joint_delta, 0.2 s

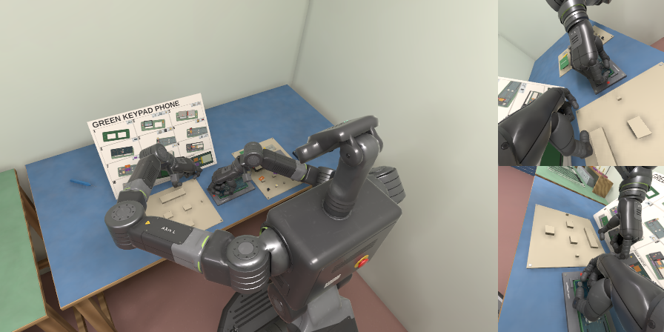R joints 41 15 -50 97 49 -74 2, 431 50 9, -14 9 -99, 56 83 0, 4, tips 17 33 107, 18 61 108, 6 43 74, -10 41 66, -21 39 60. L joints 79 38 -89 73 114 -58 -61, 533 145 32, 0 0 -100, -9 100 0, 29, tips 16 -16 107, 16 -78 108, 6 -44 74, -10 -40 66, -22 -39 60. Torso joints 294. Base. Camera -212 437 1015, 53 -41 -74, -54 -84 9

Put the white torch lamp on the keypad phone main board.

R498504501505501499500499t500500500i500499500m500500500r500500499l500500500 L500500500500500500500501t500499500i500500500m500500500r500500500l500500500 B500500500
